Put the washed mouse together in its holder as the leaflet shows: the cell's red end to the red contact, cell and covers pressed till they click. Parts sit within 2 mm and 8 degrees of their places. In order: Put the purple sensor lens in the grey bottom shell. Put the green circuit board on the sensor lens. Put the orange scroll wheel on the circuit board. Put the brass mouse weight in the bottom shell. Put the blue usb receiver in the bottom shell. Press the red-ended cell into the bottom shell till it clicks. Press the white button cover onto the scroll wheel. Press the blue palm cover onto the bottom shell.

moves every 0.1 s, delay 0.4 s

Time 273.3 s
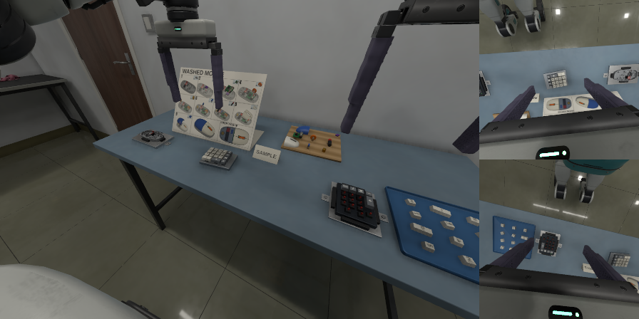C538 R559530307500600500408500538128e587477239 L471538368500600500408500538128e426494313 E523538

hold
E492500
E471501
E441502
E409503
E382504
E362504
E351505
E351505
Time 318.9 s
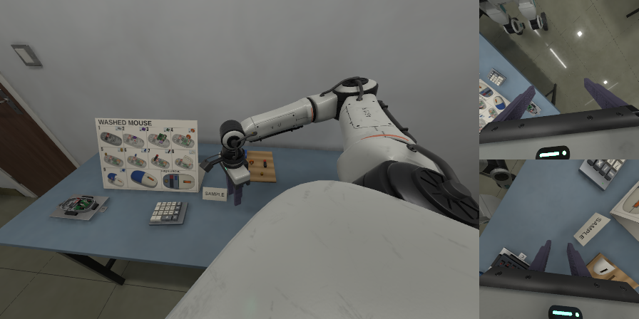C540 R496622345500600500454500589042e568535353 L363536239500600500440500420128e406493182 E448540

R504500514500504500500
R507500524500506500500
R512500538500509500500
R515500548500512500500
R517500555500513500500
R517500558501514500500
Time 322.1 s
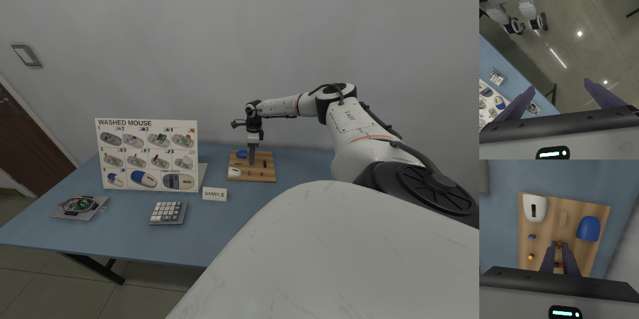C540 R515631409500600500506500600017e560538355 L363536239500600500440500420128e406493182 E448540

hold
hold
R500500500500500500497
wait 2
R500496500500500500505
R500490500
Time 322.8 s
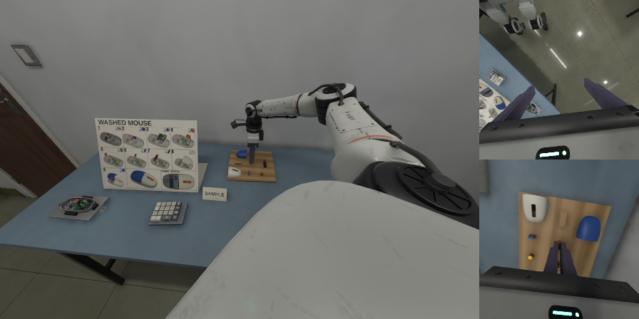C540 R515631409500600500506500600006e560538355 L363536239500600500440500420128e406493182 E448540

R499479500
R499470499
R496472493500501500500
R490481487500502500500
R482491477500504499500e503493498
R474497467500505499500
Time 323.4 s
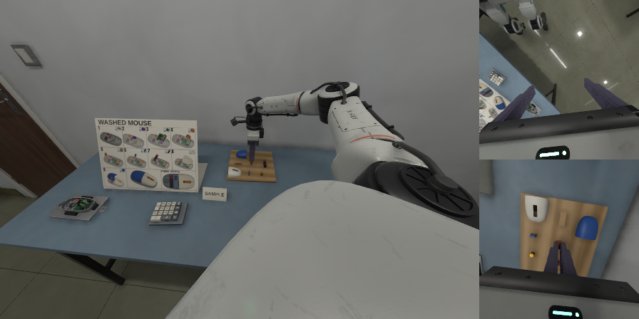C540 R515625409500600500505500600006e563536354 L363536239500600500440500420128e406493182 E448540

R467499458500506500500
R464500452499507501500
R462500450499508501500
R461501450499508500500e483493504
R461501450499507500500e477491505
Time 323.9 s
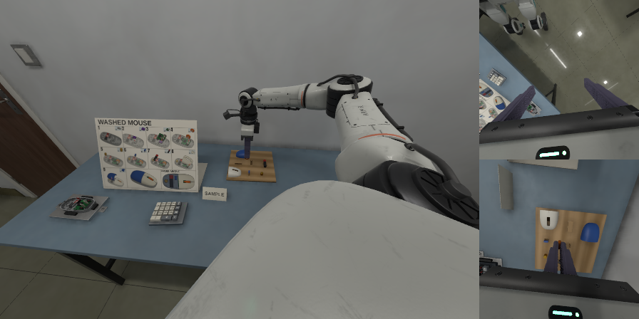C540 R505617397501600501512499599006e565534354 L363536239500600500440500420128e406493182 E448540

R461500450499507501500e472492505
R463500451499508501500
R466500455499507500500
R472500464499506500500
R480500473499504501500
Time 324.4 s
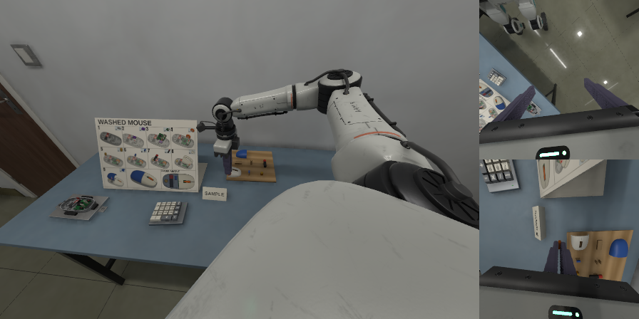C540 R484618369500600501526499597006e554530356 L363536239500600500440500420128e406493182 E448540

R488500484500502501500
R494500493
hold
hold
R500500500
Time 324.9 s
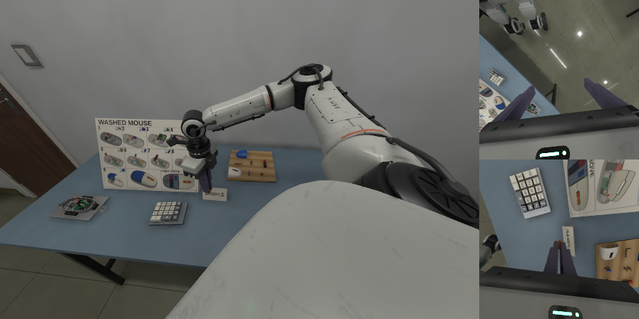C540 R470618349500600500536500593006e541529357 L363536239500600500440500420128e406493182 E448540

hold
B501500501
B504500508
B509500521
R499500500 B516501537
L498501499 B522501550
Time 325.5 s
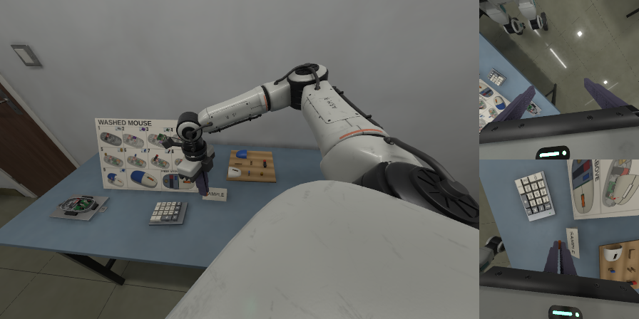C540 R469618348500600500536500593006e540529357 L363536239500600500440500420128e406493182 E448540

R498500500 L498501498 B526501560
B529502566
B530502569
R499500499 B530502569
B528502566
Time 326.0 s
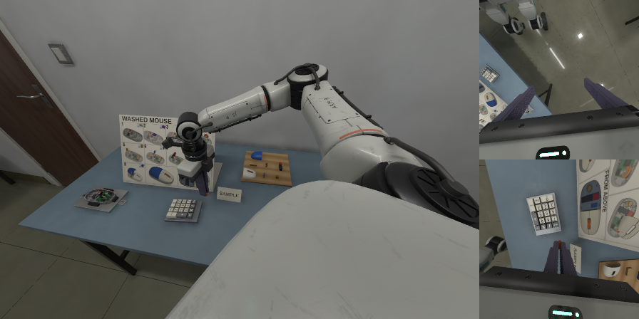C540 R468618348500600500536500593006e535529358 L363536239500600500440500420128e406493180 E448540

B525501558
R501500500 B521501547
B515501535
L501500501 B508500520
R502499500
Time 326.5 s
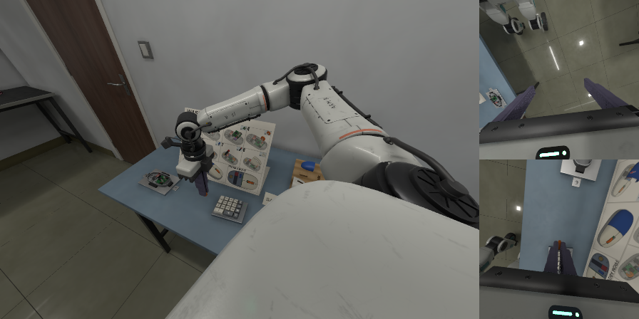C540 R468618348500600500536500593006e536529358 L363536238500600500440500420128e406493180 E448540

R503500501500501501500 L502499502
R501500501
hold
L499500499
hold
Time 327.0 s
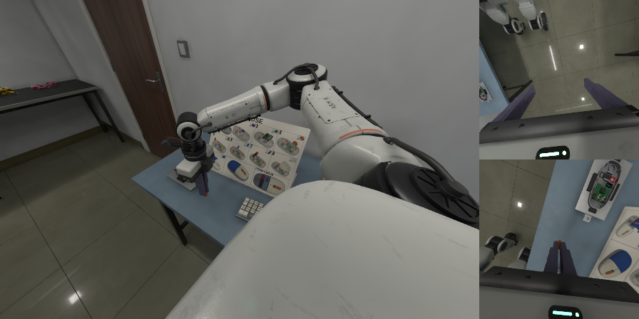C540 R469618348500600500536499593006e541529356 L363536239500600500440500420128e406493182 E448540

hold
hold
hold
R499500502
R496500505500501500500
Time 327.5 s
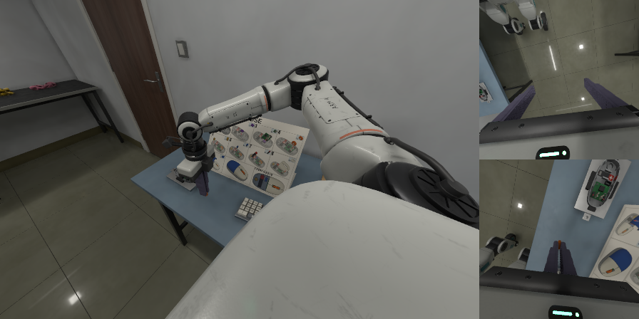C540 R468618348500600500537500593006e540529357 L363536239500600500440500420128e406493182 E448540

R490500513500502500500
R483500523500504500500
R475500535500505500500
R469499543501506500500
R466500546501507501500
R466502546501507501500
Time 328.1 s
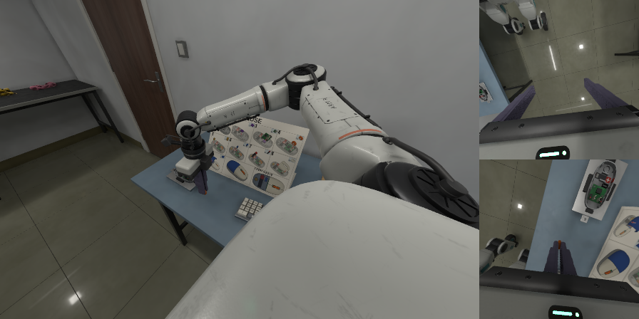C540 R465618352500600500539500592006e536529356 L363536239500600500440500420128e406493182 E448540

R473507539501506501500
R479511529501505501500
R487511518
R494507509
R498503504
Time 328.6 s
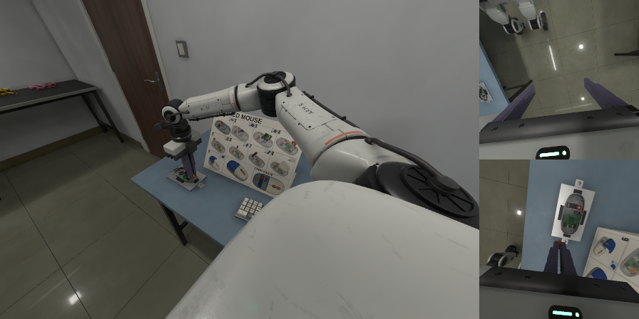C540 R448618375500600499550501587006e516535353 L363536239500600500440500420128e406493182 E448540

R499501501501501500500
hold
R500501499500500500500
hold
R500500500
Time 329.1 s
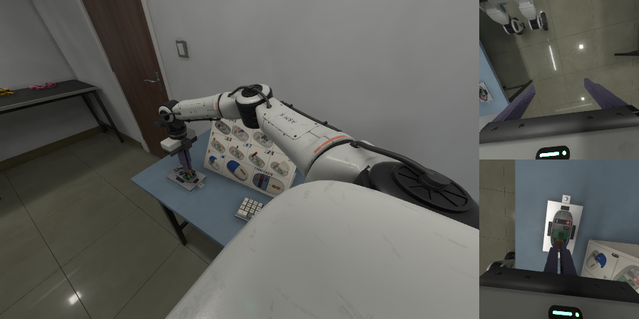C540 R444622382499600500553500585006e510538351 L363536239500600500440500420128e406493182 E448540

hold
hold
hold
R501504500
R502508501
R502510501500501500500
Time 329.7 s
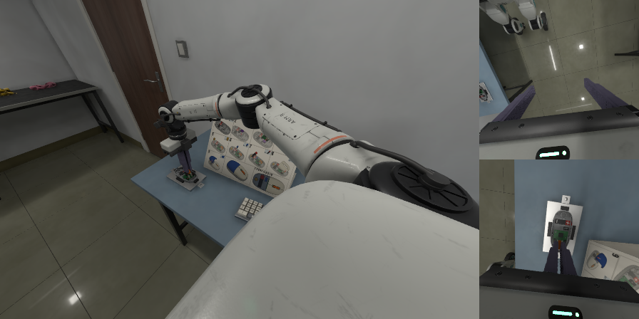C540 R444622382500600500554500584006e510538351 L363536239500600500440500420128e406493182 E448540

R501509501
R500508500
R500507500
hold
R500502500
hold
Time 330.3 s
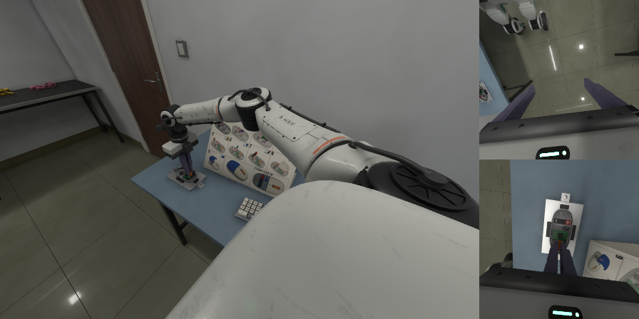C540 R444627382500600500554500584006e510540351 L363536239500600500440500420128e406493182 E448540

R500500500
R500500500499500499510
R500500500500500499508
R500500500500500500500
hold
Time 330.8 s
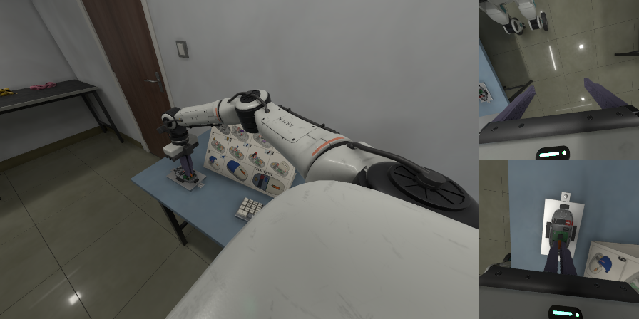C540 R444628382499600501554500584006e510541350 L363536239500600500440500420128e406493182 E448540

hold
hold
hold
hold
R500496500
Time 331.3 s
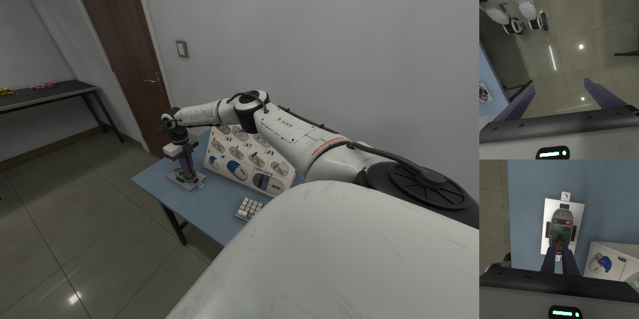C540 R444628382500600500554500584014e509541350 L363536239500600500440500420128e406493182 E448540

R501492499500499500528
R503487495500498500500
R507485489500496500500e515483505
R514489480500491500500e524482508
R521496471500487500500e532489510
R527500462500484500500e537490509
R530500456499482500500e536490507
R531500455499482499500e532495505
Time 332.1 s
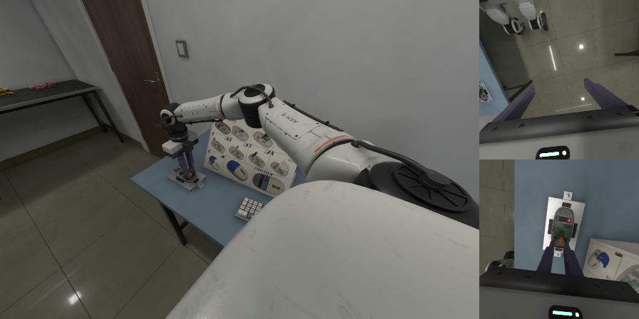C540 R447622379500600501550500587042e516535353 L363536239500600500440500420128e406493182 E448540

R529500459499483499500e528496503
R523501467499486499500e522500502
R516500476499490499500e515501501
R510500486499494499500e507499500
R505500494
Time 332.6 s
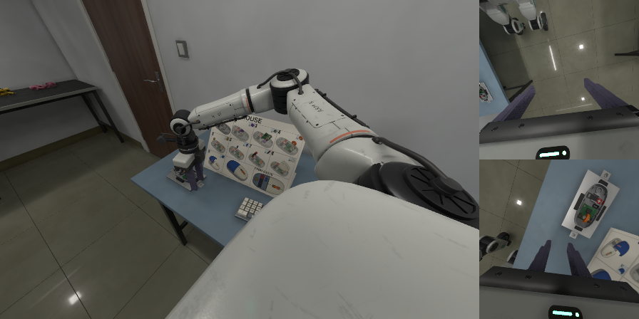C540 R462622357499600501520499598042e535531357 L363536239500600500440500420128e406493182 E448540

R501500498499499500500
R500501499
hold
R500500500
B500500499
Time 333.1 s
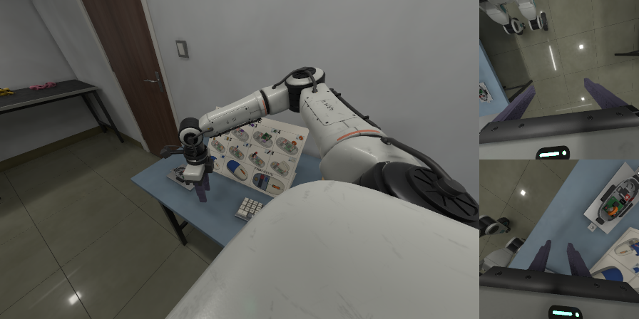C540 R469622348500600500507500600042e540530357 L363536239500600500440500420128e406493182 E448540

B497500493
B491500481
R501500500 B485500468
R502500500 L502499501 B480501456
R502500500 B476501445
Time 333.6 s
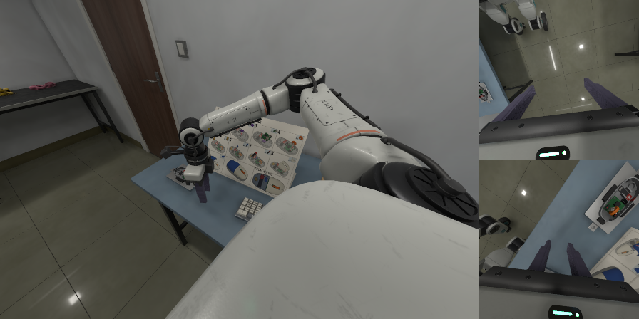C540 R469622348500600500507500600042e540531357 L363536239500600500440500420128e406493182 E448540

L500500501 B472502437
B469502431
R501499500 L501499500 B467502427
B467502426
B468502428
